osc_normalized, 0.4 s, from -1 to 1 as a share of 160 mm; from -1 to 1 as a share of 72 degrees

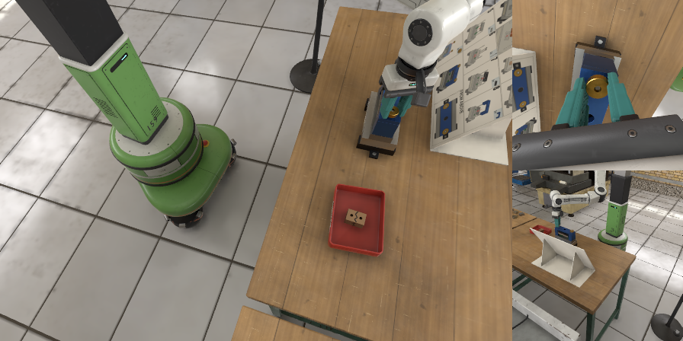R 855 39 984, 0 0 -100, -86 -51 0, 28. Base. Camera 811 -501 1561, -28 40 -87, 90 43 -8

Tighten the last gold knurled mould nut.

[-0.002, -0.003, -0.002, 0.000, 0.001, -0.516, 1.00, 0.000, 0.000, 0.000]
